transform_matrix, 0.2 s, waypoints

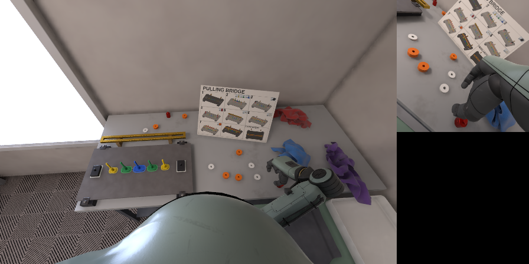R 458 -277 96, 0 1 -100, 91 41 1, 27, tips 19 24 148, 20 88 150, 8 53 89, -13 49 80. Base. Head 10 53. Camera 103 13 828, 60 11 -80, 17 -98 0
matrix: -0.405 0.914 0.000 0.458 0.914 0.405 0.013 -0.277 0.012 0.005 -1.000 0.096; gripper: 0.027; thumb: 0.019 0.024 0.148; index: 0.020 0.088 0.150; middle: 0.008 0.053 0.089; ring: -0.013 0.049 0.080
base: 0.000 0.000 0.000
head: 0.174 0.921

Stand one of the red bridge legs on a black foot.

matrix: -0.377 0.926 0.002 0.458 0.926 0.377 0.004 -0.322 0.003 0.004 -1.000 0.090; thumb: 0.020 0.024 0.148
head: 0.172 0.921
